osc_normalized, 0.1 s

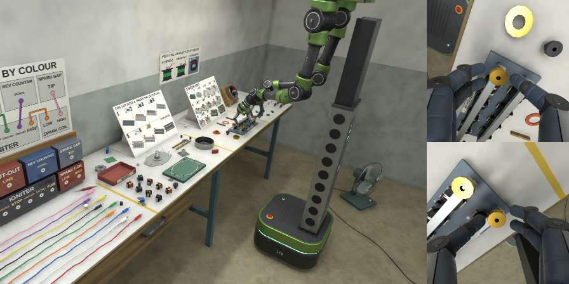R 478 -111 65, -1 -2 -100, -58 -81 2, 33, tips 0 -26 145, 12 24 147, -12 24 146. L 471 121 66, -1 -1 -100, 91 41 -2, 33, tips 0 26 145, 12 -25 147, -12 -24 146. Base. Camera -369 1946 914, 45 -78 -45, -84 -53 9

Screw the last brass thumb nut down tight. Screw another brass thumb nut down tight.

[-0.004, -0.001, 0.000, 0.001, 0.005, 0.345, 0.44, 0.000, 0.000, 0.000, 0.000, 0.000, 0.000, 0.000, 0.004, 0.006, -0.002, 0.002, 0.002, -0.003, -0.002, 0.346, 0.44, 0.000, 0.000, 0.000, 0.000, 0.000, 0.000, 0.000, 0.000, 0.000, 0.000, 0.000, 0.000]
